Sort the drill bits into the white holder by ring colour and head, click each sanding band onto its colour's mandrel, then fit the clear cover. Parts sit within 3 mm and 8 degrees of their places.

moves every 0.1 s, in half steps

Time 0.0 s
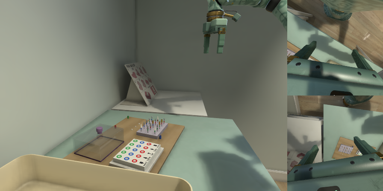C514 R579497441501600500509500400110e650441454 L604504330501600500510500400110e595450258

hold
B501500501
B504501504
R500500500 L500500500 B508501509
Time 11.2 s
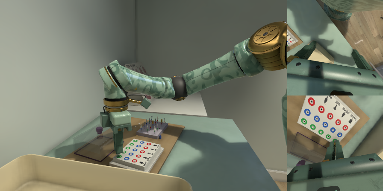C514 R484567362500600500539500408005e536529410 L570504293501600500540500408110e582450222

hold
hold
hold
hold
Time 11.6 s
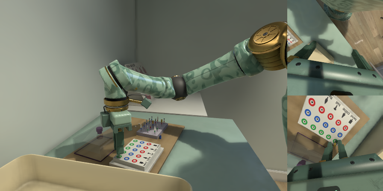C514 R484567362500600500539500408017e536529410 L570504293501600500540500408110e582450222

R500482500
R502460500
R511456521
R527470549e525474547
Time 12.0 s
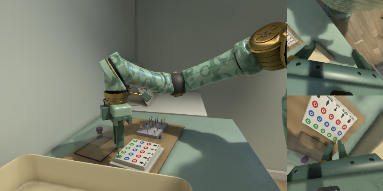C514 R485561364500600500539500408017e535525412 L570504292501600500540500408110e582450222

R537486573e546478564
R542496583e557472571
R545500586e565462573
R545500586e569450571
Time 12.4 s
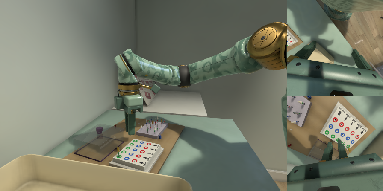C514 R492560378500600500539500408017e547519427 L570504293501600500540500408110e582450222

R542500579e563446560
R538500569e560482540
R538502569e564520525
R541504577e571538518
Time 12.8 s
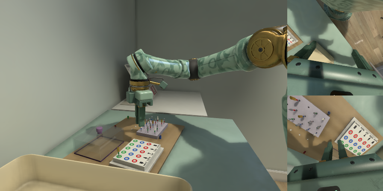C514 R501560395500600499539499408017e560515436 L570504293501600500540500408110e582450222

R545504584e572542512
R547502588e572544506
R547506586
R541514577
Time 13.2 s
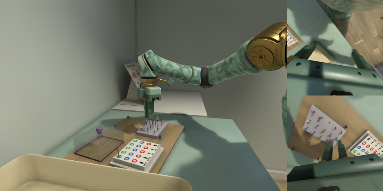C514 R510560412500600499539499408017e575524438 L570504293501600500540500408110e582450222

R533524562
R519538536
R508544513
R502538500e505536481
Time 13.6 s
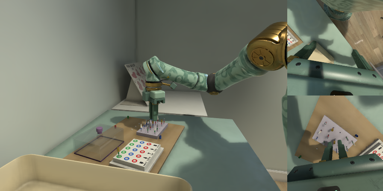C514 R514567421500600500539499408017e582531436 L570504293501600500540500408110e582450222

R502526498
hold
hold
hold
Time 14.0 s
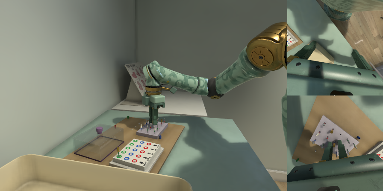C514 R514570421501600500539500408017e582534434 L570504293501600500540500408110e582450222

R500500500500500500483
hold
hold
hold
R502492500
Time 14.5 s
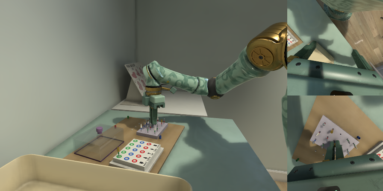C514 R514570421501600500539500408005e582534434 L570504293501600500540500408110e582450222

R502474502
R500452498
R497432490
R490426471
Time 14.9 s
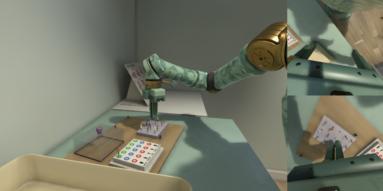C514 R514561420500600500539500408005e581526438 L570504293501600500540500408110e582450222

R477438441
R467458414e436444507
R462478404
R462492404
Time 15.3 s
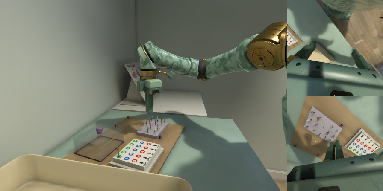C514 R508552405501600501539500408005e568513440 L570504293501600500540500408110e582450222

R464498406
R464498406
R463496408498500502500e416340462
R461496411e416350437
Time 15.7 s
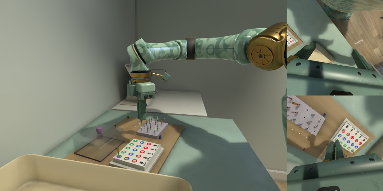C514 R502552388501600501539500408005e551487435 L570504293501600500540500408110e582450222

R462498406e418388419
R462502406e425432418
R464510408
R470522421
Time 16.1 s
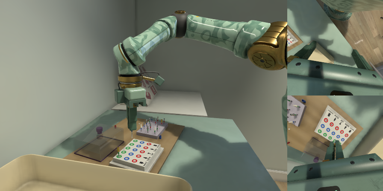C514 R494553367501600501539500408005e535469418 L570504293501600500540500408110e582450222

R478534449
R489540477
R495530495
R500516500
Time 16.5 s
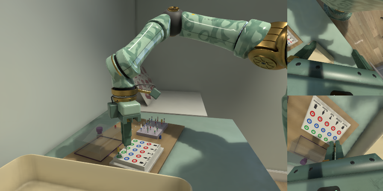C514 R491560359501600500539500408005e529470410 L570504293501600500540500408110e582450222

hold
hold
hold
R500500502
R502504502
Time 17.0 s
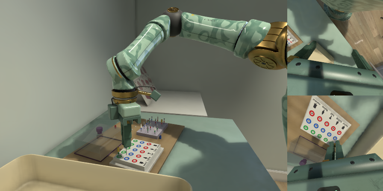C514 R491561360501600500539500408005e529470410 L570504293501600500540500408110e582450222

R502510502
R502512502
R500512500
R500510500
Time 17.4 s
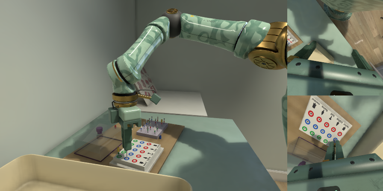C514 R491564360501600500539500408005e528471409 L570504293501600500540500408110e582450222

R500510500
R502510500
R502510500
R502510500
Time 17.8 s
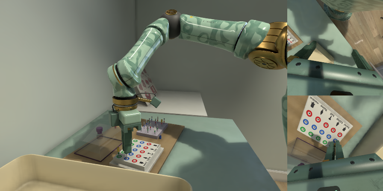C514 R491566360501600500539500408005e527472409 L570504293501600500540500408110e582450222

R500510500
R500506500
hold
hold
R502500502500498500512
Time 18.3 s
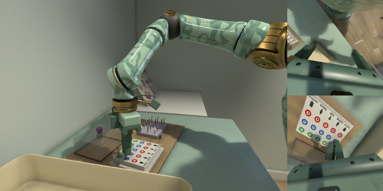C514 R491567360501600500539500408005e527473408 L570504293501600500540500408110e582450222

hold
hold
hold
R502494500
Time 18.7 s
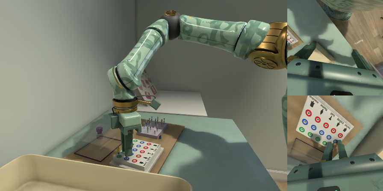C514 R491567360501600500540500408017e527473409 L570504293501600500540500408110e582450222

R502476500
R503458506
R514458530e532494542
R531474558e548512566
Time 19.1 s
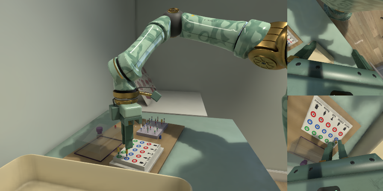C514 R492561362501600500540500408017e531471413 L570504292501600500540500408110e582450222

R542490583e567532587
R548496592502502500500e580554593
R548500592e590578588
R547504586
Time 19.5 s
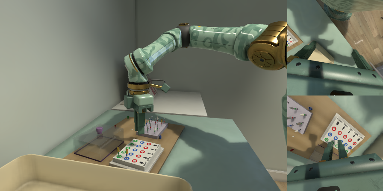C514 R501559380500600500539500408017e547482431 L570504293501600500540500408110e582450222

R546504582500498498500e606670559
R549504588e610670533
R553504601e607622515
R553504599504502499500
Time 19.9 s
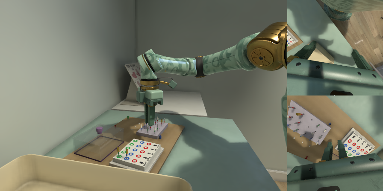C514 R510560398500600499540499408017e569514440 L570504293501600500540500408110e582450222

R553504599
R551502600
R547506590
R541516577
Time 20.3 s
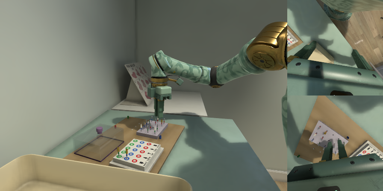C514 R520561417500600499539499408017e586524440 L570504293501600500540500408110e582450222

R526528551e536538483
R511540523e517540479
R503540506
R502532502
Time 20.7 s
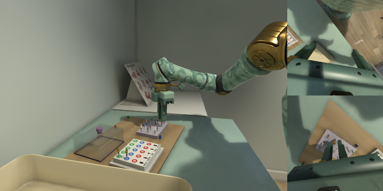C514 R523567424501600500539499408017e592531436 L570504293501600500540500408110e582450222

R500516500
R500506500
hold
hold
